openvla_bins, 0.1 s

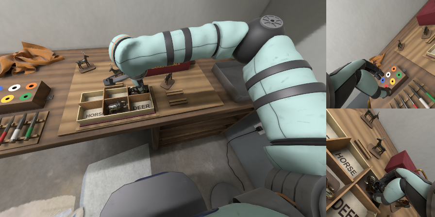R -91 -81 449, 12 62 78, -24 -74 63, 16, tips 11 25 104, 17 53 105, 4 54 105. L -491 -67 191, -6 54 84, 24 82 -52, 33, tips 13 -17 105, 18 -62 106, 4 -62 105. Base. Camera 398, 6 -54 -84

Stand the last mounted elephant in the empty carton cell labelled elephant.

128 128 128 128 128 128 2 128 127 129 128 129 129 128 128 128 128 128 128 128 128 128 103 128 128 128 128 128 128 128 128 128 128 128 128
